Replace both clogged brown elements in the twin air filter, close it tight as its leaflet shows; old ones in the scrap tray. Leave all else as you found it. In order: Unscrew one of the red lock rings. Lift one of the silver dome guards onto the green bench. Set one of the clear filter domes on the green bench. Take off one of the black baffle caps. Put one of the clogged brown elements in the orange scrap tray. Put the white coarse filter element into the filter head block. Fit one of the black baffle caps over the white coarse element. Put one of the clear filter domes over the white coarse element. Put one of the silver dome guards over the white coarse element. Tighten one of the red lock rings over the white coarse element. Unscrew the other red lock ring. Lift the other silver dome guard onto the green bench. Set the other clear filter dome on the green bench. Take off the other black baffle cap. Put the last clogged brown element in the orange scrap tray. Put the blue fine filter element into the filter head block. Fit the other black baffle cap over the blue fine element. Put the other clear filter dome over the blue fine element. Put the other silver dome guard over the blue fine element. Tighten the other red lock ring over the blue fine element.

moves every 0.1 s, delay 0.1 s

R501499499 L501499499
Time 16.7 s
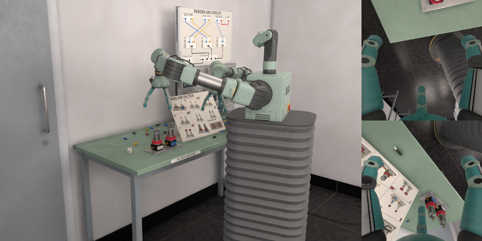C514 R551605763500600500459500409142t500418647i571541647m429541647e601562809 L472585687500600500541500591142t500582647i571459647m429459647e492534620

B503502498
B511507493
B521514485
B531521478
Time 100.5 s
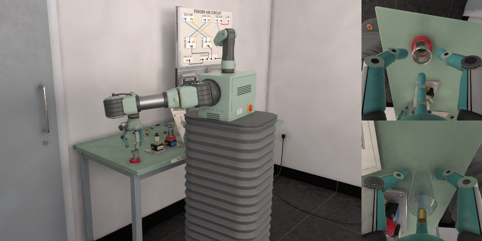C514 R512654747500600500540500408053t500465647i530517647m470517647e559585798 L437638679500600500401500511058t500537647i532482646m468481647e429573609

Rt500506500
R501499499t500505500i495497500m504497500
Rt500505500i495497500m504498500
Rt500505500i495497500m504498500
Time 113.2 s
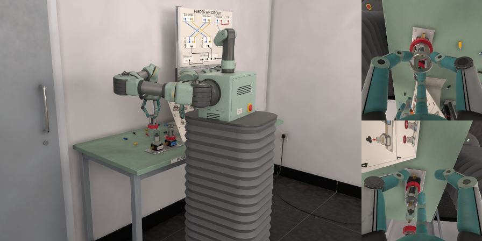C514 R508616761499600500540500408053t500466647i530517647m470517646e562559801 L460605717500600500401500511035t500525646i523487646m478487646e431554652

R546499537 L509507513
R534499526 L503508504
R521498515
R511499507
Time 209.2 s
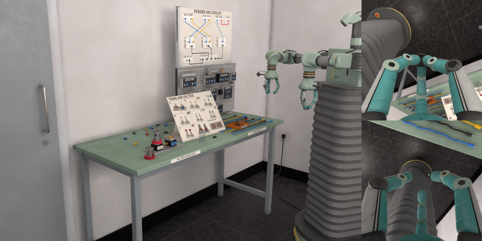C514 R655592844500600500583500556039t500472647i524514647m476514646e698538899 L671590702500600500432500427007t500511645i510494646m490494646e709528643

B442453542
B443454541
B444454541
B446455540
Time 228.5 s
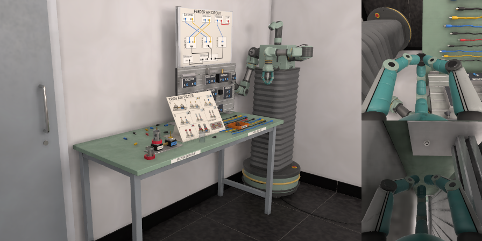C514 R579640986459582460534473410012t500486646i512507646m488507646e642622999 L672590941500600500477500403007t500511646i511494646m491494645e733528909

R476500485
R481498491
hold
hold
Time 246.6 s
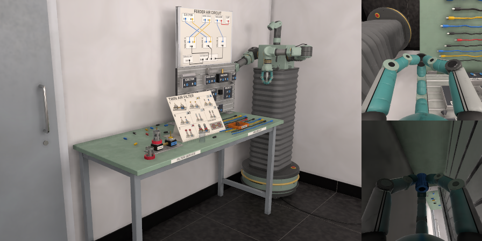C514 R545618949471592475511477403018t500483646i515509646m485508645e609571999 L672590942500600500477500403007t500511646i511494646m490494646e734528910

hold
hold
hold
hold
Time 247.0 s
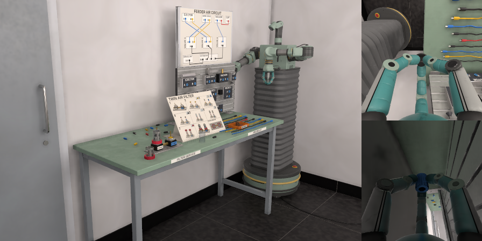C514 R546620950472593475511477403018t500483646i515509646m485508645e610570999 L673590943500600500477500403007t500511646i511494646m490494646e735528911

R505494505
hold
hold
Lt501476484i467517472m532517473
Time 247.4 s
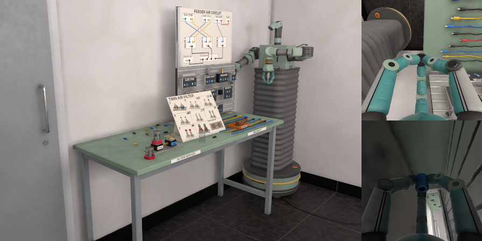C514 R546619950472593475511477403018t500483646i515509646m485508645e610571999 L673590943500600500477500403007t500511646i511494646m490494646e736528911

hold
hold
hold
hold
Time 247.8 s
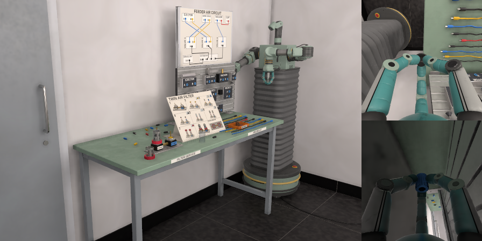C514 R546619950472593475511477403018t500483646i515509646m485508645e610571999 L673590943500600500477500403007t500511646i511494646m490494646e735528911

hold
hold
R503502503499499501500
R505507502499498502500
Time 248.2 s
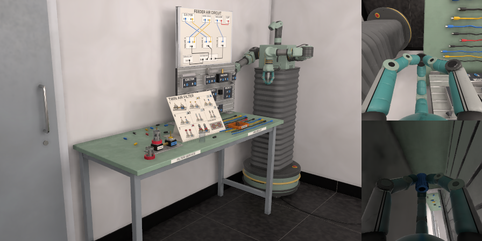C514 R546619950472593475511477403018t500483646i515509646m485508645e610571999 L673590943500600500477500403007t500511646i511494646m490494646e735528911

R508513504498497503500
R511517506497495504500e511530509
R514520509496495505500e515539514
R516522513495494505500e518544517
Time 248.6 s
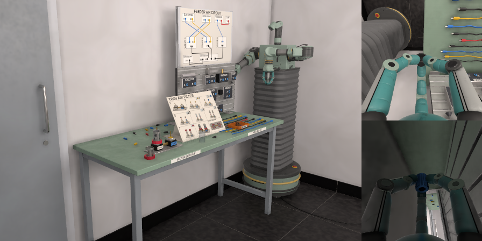C514 R548624951470591472516476404018t500483646i515509646m485508645e613581999 L673590943500600500477500403007t500511646i511494646m490494646e735528911

R516521517495495506500e520545521
R515519520495496506500e520543522
R514516521496497506500e520537522
R512512520497498505500e517530519
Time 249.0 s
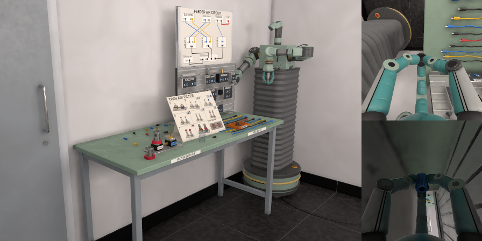C514 R552630955466588466522472406018t500483646i515509646m485508645e619592999 L673590943500600500477500403007t500511646i511494646m490494646e735528911

R510508517498499504500e513521514
R506504512
hold
hold
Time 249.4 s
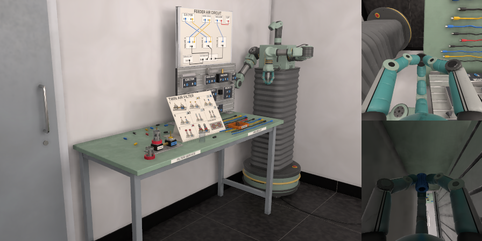C514 R555634960463585463525471408018t500483646i515509646m485508645e624602999 L673590943500600500477500403007t500511646i511494646m490494646e735528911

Lt501476484
Lt501476484
Lt501476484
Lt501476484i466517472
R503498504500499501500 Lt501476484
R506499506 Lt501476484
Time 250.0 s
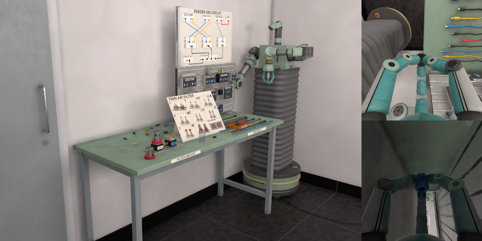C514 R555634960463585463525471408018t500483646i515509646m485508645e624602999 L673590943500600500477500403007t500511646i511494646m490494646e735528911

R508500509500498501500t501512494i485489491m511493495 Lt501476484
R509500511500498501500 Lt501476484
R510500512 Lt501476484
R511500513500499501500 Lt501476484
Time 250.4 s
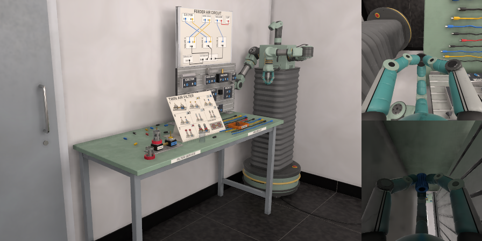C514 R558634963462585462527471408018t500483646i515509646m485508646e626605999 L673590943500600500477500403007t500511646i511494646m490494646e735528911

R512501513500499501500 Lt501476484
R512501513 Lt501476484
R512501513500499500500 Lt501476484
R512501513501499500500 Lt501476484
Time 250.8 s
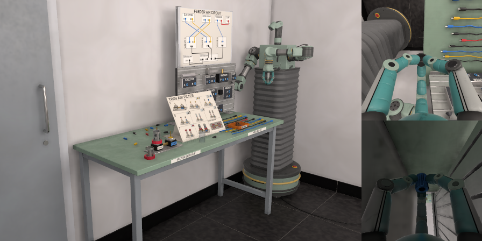C514 R561635966462584462528471408018t500483646i515509646m485508646e629608999 L673590943500600500477500403007t500511646i511494646m490494646e735528911

R512501513501498501500 Lt501476484
R512501514 Lt501476484
R512501514 Lt501476484
R512500514500499501500 Lt501476484
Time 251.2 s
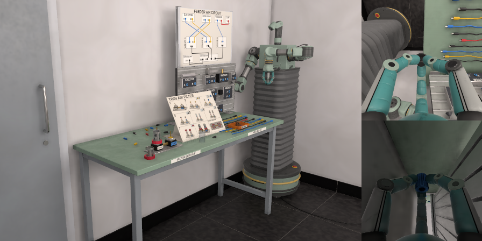C514 R565636971462584462530472409018t500483646i515509646m485508646e633612999 L673590943500600500477500403007t500511646i511494646m490494646e735528911

R512501513 Lt501476484
R512501513500499501500 Lt501476484
R512501513 Lt501476484
R512500513500499501500 Lt501476484
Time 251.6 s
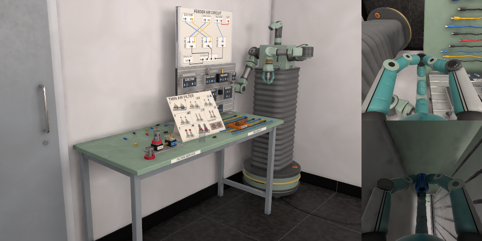C514 R569636975461584462531473409018t500483646i515509646m485508646e636615999 L673590943500600500477500403007t500511646i511494646m490494646e735528911

R513501513 Lt501476484
R513501514500498501500 Lt501476484
R514501516 Lt501476484
R516500518501498501500 Lt501476484
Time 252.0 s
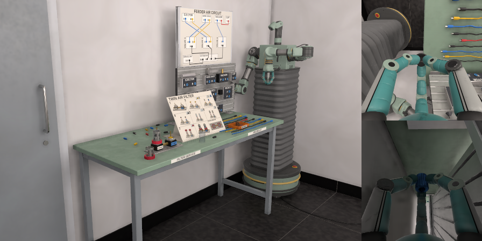C514 R573637979461584461533473409018t500483646i515509646m485508646e639618999 L673590943500600500477500403007t500511646i511494646m490494646e735528911

R520501522 Lt501476484
R525501526502498500500 Lt501476484
R528500529 Lt501476484
R530500531502498500500 Lt501476484
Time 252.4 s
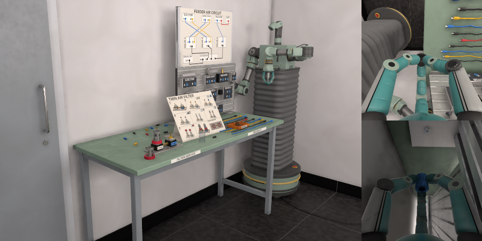C514 R578638985461584462534475410018t500483646i515509646m485508646e643621999 L673590943500600500477500403007t500511646i511494646m490494646e735528911

R531500531502498500500 Lt501476484
R532500532503497501500e528511519 Lt501476484
R533499533503496501500 Lt501476484
R534498534504494502500 Lt501476484
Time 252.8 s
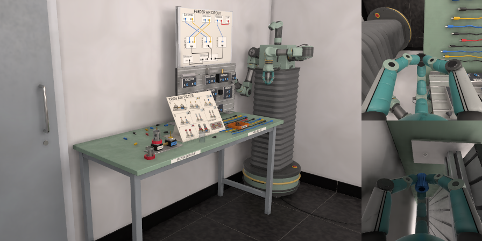C514 R588638995462585462537477410018t500483646i515509646m485508646e652625999 L673590943500600500477500403007t500511646i511494646m490494646e735528911

R535498535504493502500 Lt501476484
R536498534504493502500 Lt501476484
R532498530504493502500 Lt501476484
R526498524 Lt502476484
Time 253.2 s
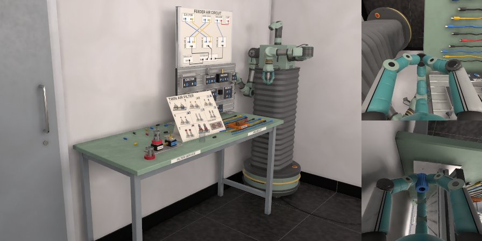C514 R601637999463585463545482412018t500483646i515509646m485508646e663628999 L673590943500600500477500403007t500511646i511494646m490494646e735528911

R516498516502496501500 Lt502476484
Lt502476484
R503499504 Lt502476484i466516472
Lt502476484
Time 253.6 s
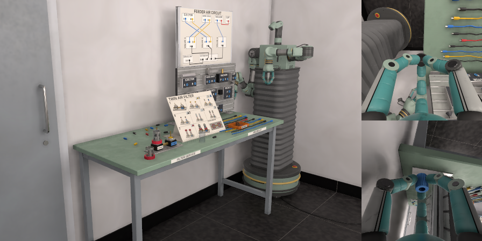C514 R605637999463585464548484414018t500483646i515509646m485508646e666629999 L673590943500600500477500403007t500511646i511494646m490494646e735528911

Lt502476484
Lt502476484
Lt502476484i467517472
Lt502476484
R500500500 Lt502476484
Lt502476484i467518472
Lt502476484
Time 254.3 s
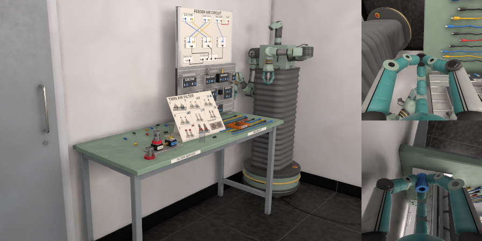C514 R605637999463586464548484414018t500483646i515509646m485508646e666629999 L673590943500600500477500403007t500511646i510493646m490494646e735528911

Lt502476484
Lt502476484
Lt502476484
Lt502476484
Lt502476484 B500501500
Lt502476484 B500506500
Lt502476484 B500514500
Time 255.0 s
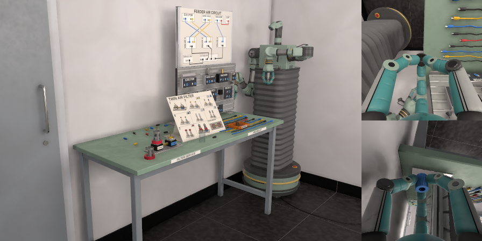C514 R605638999463586464548484414018t500483646i515509646m485508646e667629999 L673590943500600500477500403007t500511646i510493646m491494646e736528910

Lt502476484 B500522500
Lt502476484 B501530500
Lt502476484 B501537500
Lt502476484 B501544500
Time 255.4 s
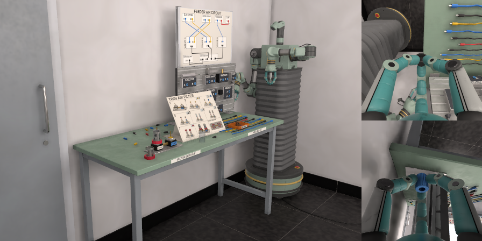C514 R612638999463586463548484414018t500483646i515509646m485508646e675629999 L680590936500600500477500403007t500511646i510493646m491494646e745528902

Lt502476484 B500550500
Rt501512494m512494494 L501499501t502476484 B501555500
R501498501 Lt502476484 B501559500
Lt502476484 B501563500
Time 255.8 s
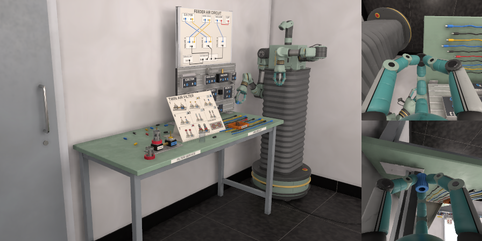C514 R625638991463586464548484414018t500483646i515509646m485508646e686629999 L693590923500600500477500403007t500511646i510493646m491494646e756528891

Lt502476484 B501566500
Lt502476484i467519472 B501568500
Lt502476484 B501569500
Lt502476484 B501569500
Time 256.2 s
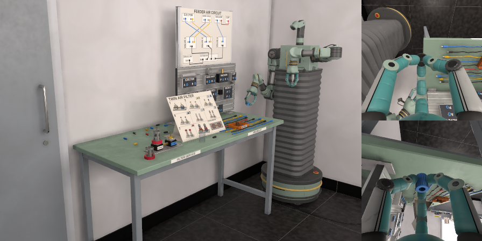C514 R647638969463586464548484414018t500483646i515509646m485509646e711629999 L715590902500600500477500403007t500511646i510494646m491494646e780528867

Lt502476484i467518472 B501567500
Lt502476484 B501565500
Lt502476484 B501562500
Lt502476484 B501558500
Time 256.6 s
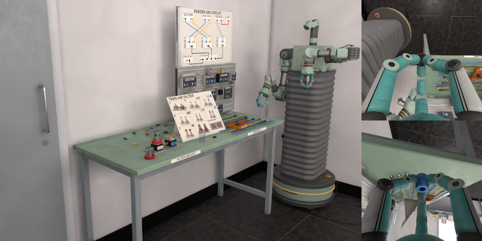C514 R665637952463586464548484414018t500483646i515509646m485509646e726629999 L733590884500600500477500403007t500511646i511494646m491494646e795528852

Lt502476484m532518473 B500554500
Lt502476484 B500548500
Lt502476484 B501542500
Lt502476484 B501535500
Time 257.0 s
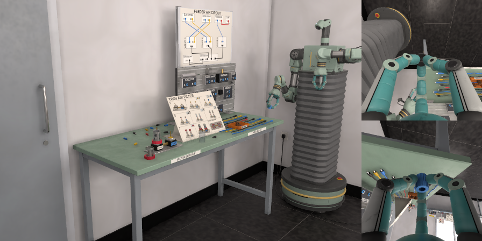C514 R681637936463586464548484414018t500483646i515509646m485509646e742629998 L750590868500600500477500403007t500511646i511494646m491494646e811528837

Lt502476484 B500528500
Lt502476484 B500520500
Lt502476484 B500512500
Lt502476484
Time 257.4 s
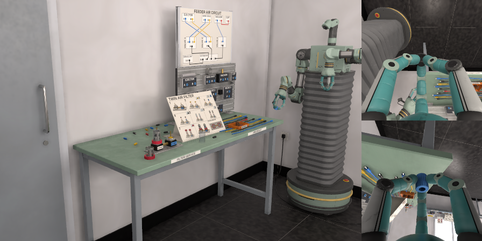C514 R690637927463586464548484414018t500483646i515509646m485509646e751629990 L758590860500600500477500403007t500511646i511494646m491494646e820528828

Lt502476484
Lt502476484
Lt502476484
Lt502476484
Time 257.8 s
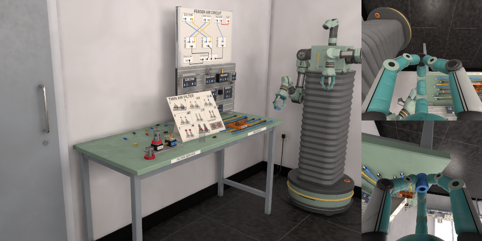C514 R690638927463586464548484414018t500483646i515509646m485509646e752629989 L758590860500600500477500403007t500511646i511494646m491494646e821528827

Lt502476484
Lt502476484
Lt502476484
Lt502476484
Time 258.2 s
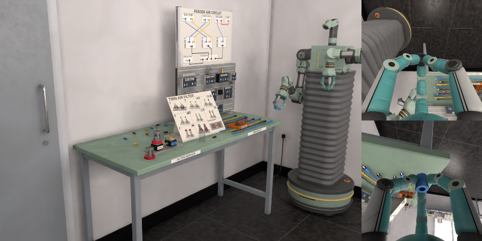C514 R691637927463586464548484414018t500483646i515509646m485509646e752629989 L759590859500600500477500403007t500511646i511494646m491494646e821528827

Lt502476484
Lt502476484
Rt501512494i485490491m511492494 Lt502476484i466517472
Lt502476484
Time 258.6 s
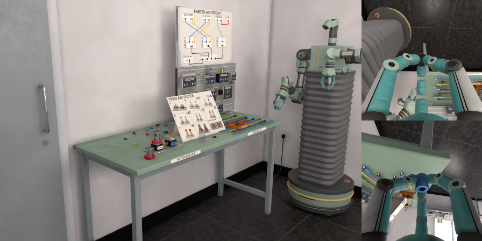C514 R690638927463586464548484414018t500483646i515509646m485509646e752629989 L759590860500600500477500403007t500511646i511494646m491494646e821528827

Lt502476484
Lt502476484
R500497498500499500500 Lt502476484
R500494495500497500500 Lt502476484
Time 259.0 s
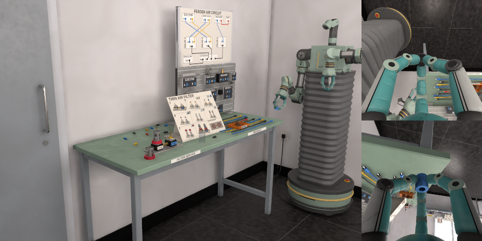C514 R690637927463586464548484414018t500483646i515509646m485508646e752629989 L759590859500600500477500403007t500511646i511494646m491494646e821528827

R500491489500495499500e488498487 Lt502476484
R500487485500493499500e484497482 Lt502476484
R499483480501492499500e479496478 Lt502476484
R499480477501490499500e475494474 Lt502476484
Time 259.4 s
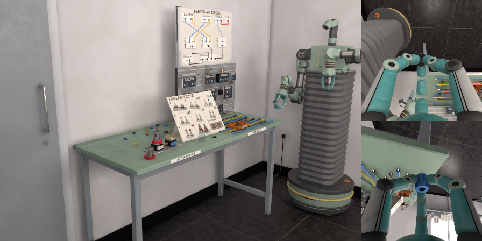C514 R690634922466586462553484417018t500483646i515509646m485508646e748628984 L759590859500600500477500403007t500511646i511494646m491494646e821528827

R500477474501488499500e472492473 Lt502476484
R502476474501487499500e470491473 Lt502476484
R503474474501486499500e467489475 Lt502476484
R504474475501486499500t501512494m512494494e463487479 Lt502476484
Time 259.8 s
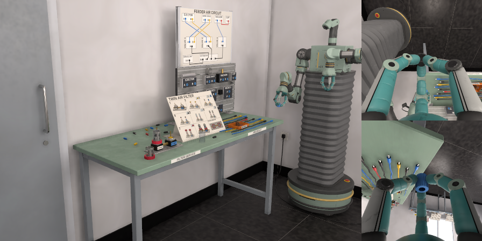C514 R690628915472587459562484423018t500483646i515509646m485508646e741626978 L759590859500600500477500403007t500511646i511494646m491494646e821528827

R504474474501485498500e457484484 Lt502476484
R506472474501484498500e448479491 Lt502476484
R508469472501481498500e434471496 Lt502476484
R512465471502478499500e423461498 Lt502476484
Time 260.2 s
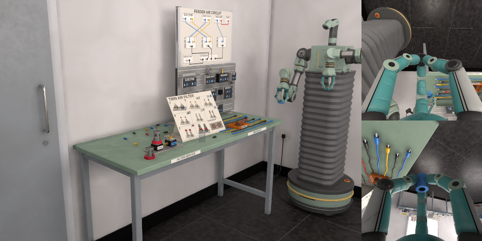C514 R692620906480588456574484435018t500483646i515509646m485508646e729622973 L759590859500600500477500403007t500511646i511494646m491494646e821528827

R516463471503475498500e421452496 Lt502476484
R520462473504472498500e425445491 Lt502476484
R523462477504469498500e434441489 Lt502476484
R525463482505466498500e441438489 Lt502476484m531518473
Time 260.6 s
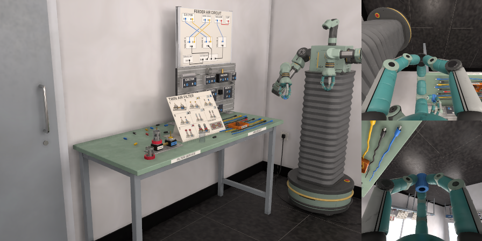C514 R697609896493589456589485457018t500483646i515509646m485508646e704608972 L759590860500600500477500403007t500511646i511494646m491494646e821528827

R526467490505464498500e446435494 Lt502476484
R525471500506462498500e450433500 Lt502476484
R521476514506461499500e455433510 Lt502476484
R514481531507462500500e459433523 Lt502476484
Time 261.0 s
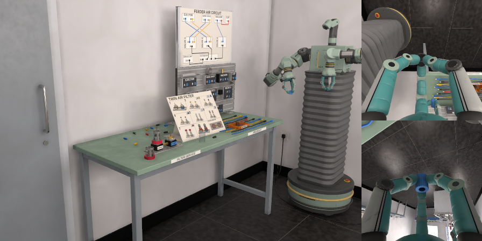C514 R706599894513593465599486498018t500483646i515509646m485508646e682582971 L759590859500600500477500403007t500511646i511494646m490494646e821528827

R506485547507467500500e465437536 Lt502476484
R499488557507474501500e471443547 Lt502476484
R494489560506481501500e479452551 Lt502476484
R492489559506488501500e485458551 Lt502476484
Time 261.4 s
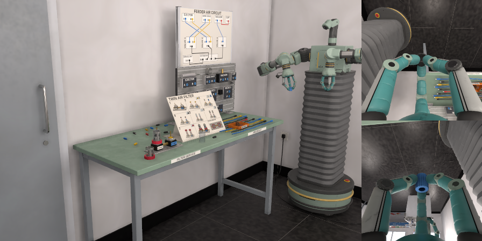C514 R707595910520595477595486528018t500483646i515509646m485508646e672563985 L759590860500600500477500403007t500511646i511494646m490494646e821528827

R492489554505494501500e491463547 Lt502476484
R494489549505498501500e494467545 Lt502476484
R496489543504500501500e497469540 Lt502476484
R498489537504501501500e499473533 Lt502476484
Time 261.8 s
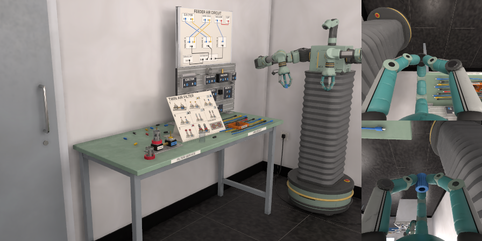C514 R704592926520597483594486532018t500483646i515509646m485508646e669552999 L759590860500600500477500403007t500511646i511494646m490494646e821528827

R499490531503502501500e501478526 Lt502476484
R500491524e502483519 Lt502476484
R501493518502502501500e501487514 Lt502476484
R501495511 Lt502476484
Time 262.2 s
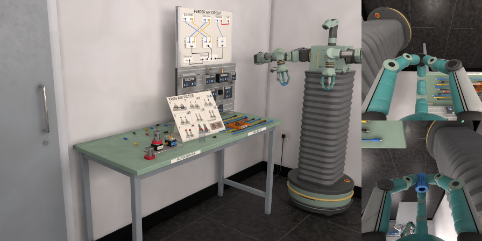C514 R704590934519597485594486530018t500483646i515509646m485508646e669546999 L759590860500600500477500403007t500511646i511494646m490494646e821528827

Lt502476484
Lt502476484
Lt502476484
Lt502476484
Lt502476484
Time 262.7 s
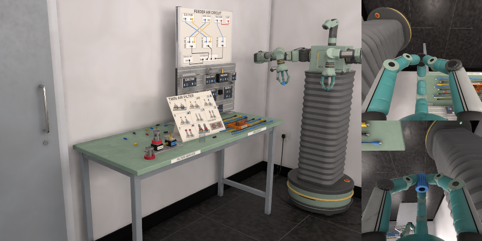C514 R704589936518597486595486529018t500483646i515509646m485508646e670544999 L759590860500600500477500403007t500511646i511494646m490494646e821528827

Lt502476484
Lt502476484i466517471
Lt502476484
R502499500 Lt502476484
Lt502476484
Lt502476484
Lt502476484
Lt502476484
Lt502476484
Lt502476484
R502498500 Lt502476484 B501501499
Lt502476484 B504504497
Lt502476484 B508508494
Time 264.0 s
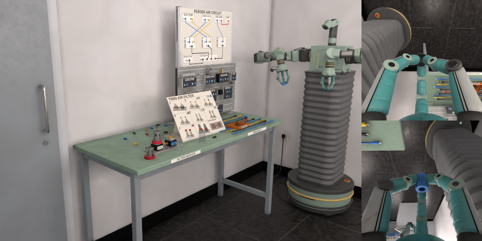C514 R704589936518597486595486529018t500483646i515509646m485508646e670544999 L758590860500600500477500403007t500511646i510494646m490494646e821528827

Lt502476484 B512513492
Lt502476484 B516517489
Lt502476484 B521521486
R502499499 Lt502476484 B525524483
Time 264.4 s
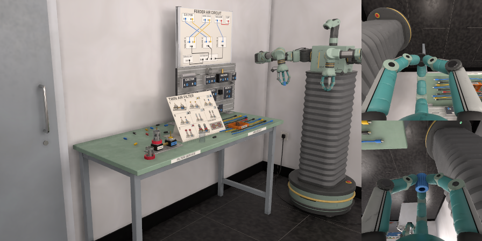C514 R704589930518597486596486526018t500483646i515509646m485508646e671544999 L756590851500600500474500403007t500511646i510494646m490494646e817528817

Lt502476484 B529528480
Lt502476484 B532532478
Lt502476484 B535535475
Lt502476484 B538538473
